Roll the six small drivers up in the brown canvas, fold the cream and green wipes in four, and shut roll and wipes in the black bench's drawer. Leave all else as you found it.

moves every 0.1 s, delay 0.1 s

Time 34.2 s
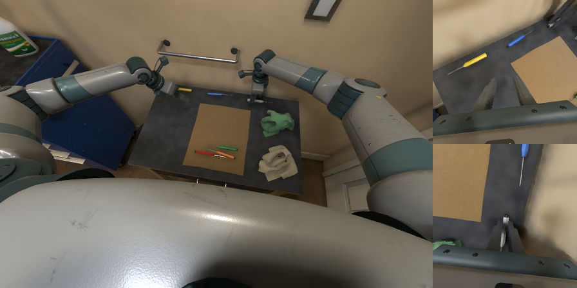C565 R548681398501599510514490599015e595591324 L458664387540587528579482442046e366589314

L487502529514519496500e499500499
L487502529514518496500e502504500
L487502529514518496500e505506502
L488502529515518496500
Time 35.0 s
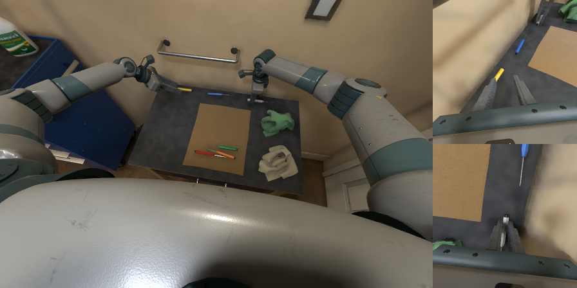C565 R548681398502599510514490599015e595591324 L450666407562573530545499411046e368593315

L514516514505506499500
L514513509
L509508504
hold
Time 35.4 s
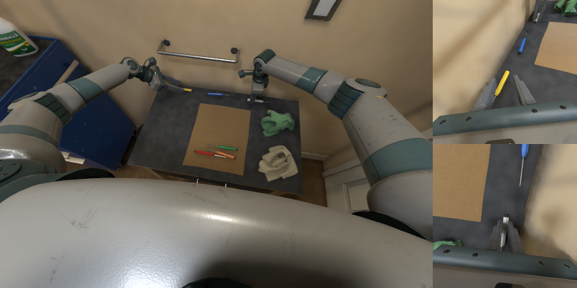C565 R548681398501599510514490599015e595591323 L452671413566569529536504407046e375599318

hold
hold
hold
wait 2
R502499498
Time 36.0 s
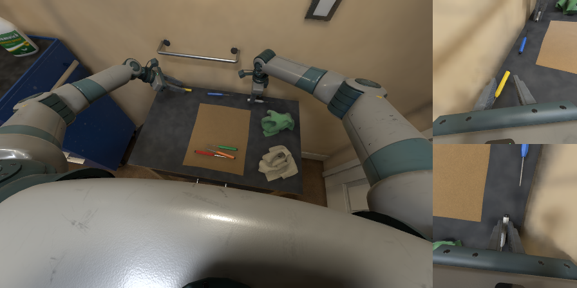C565 R548681398501599510514490599015e595591323 L453672414566569530537505407046e376600318

hold
hold
hold
hold
R500492495 L505503501
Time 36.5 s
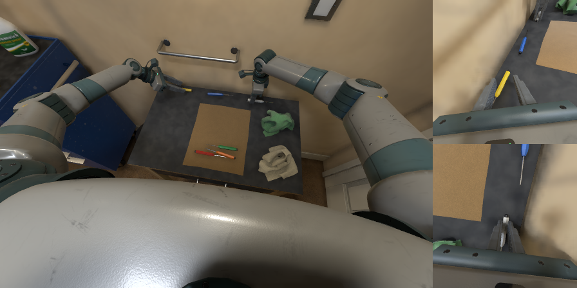C565 R549681397501599510514490599015e596591323 L453672414566569530537505407046e376600318

R499484490 L510507503
R497473484 L514510504
R493467477e517485499 L514510504
R482469469498500500500e510487501 L514511504
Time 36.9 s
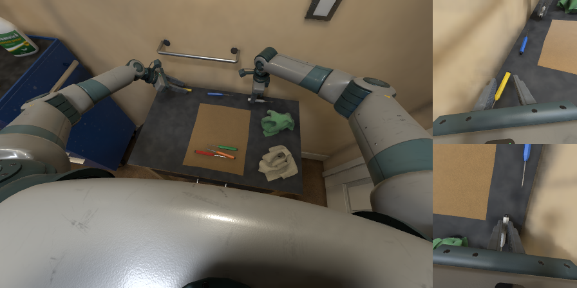C565 R547674393502599511514489598015e601588322 L457675415566569529536505407046e380602320

R469476461497501501500e503492502 L513510504
R459483456495501501500 L510507503
R454487454495501501500 L505503501500500500493
R452488453495501501500 L502500500
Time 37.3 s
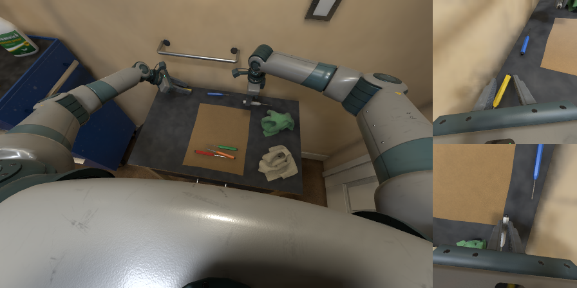C565 R537667382501600508515492599015e602586323 L460678416566569529536505407046e383604322

R452489452495501501500 L501499499500500500493
R453491452496501501500
R453493452496501501500 L501499499500500500493
R453497453497501500500
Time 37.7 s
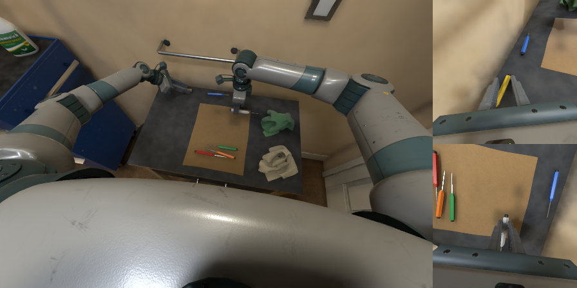C565 R521664366500600503516497599015e597588324 L460678417566569529536504407025e384604322

R452499453497501500500 L500499499500500500493
R453503453498501500500e468512505
R454505453 L500500499500500500493
R454507453499502500500
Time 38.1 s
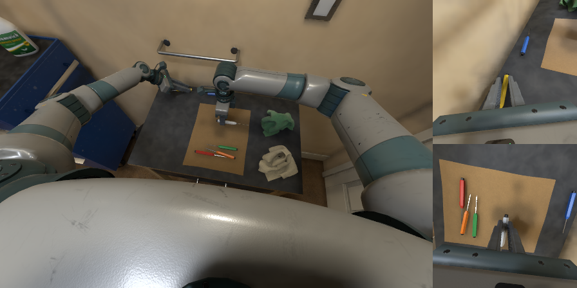C565 R503665349501600500517499598015e585593326 L460678417567569529536504407017e384604322

R454508454 L501500499501499500493
R454509455
R457510458500501501500 L501500499500500500494
R468515468
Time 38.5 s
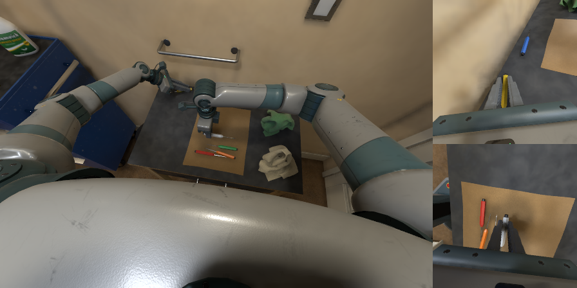C565 R489667335501600500519500598015e575598326 L460678417567568530537505407016e384604322

R481521479
R492524490
R497524496
R500520498
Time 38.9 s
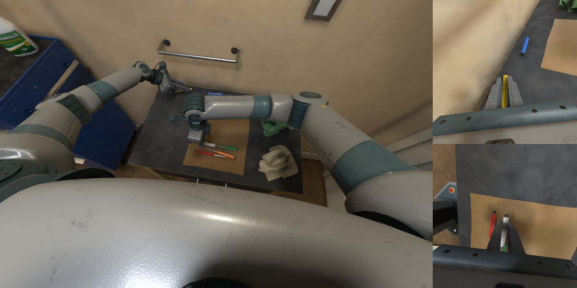C565 R483675329500600500520500598015e567605323 L460678417567568529536504407016e385604322

R500516499
hold
hold
R501500499
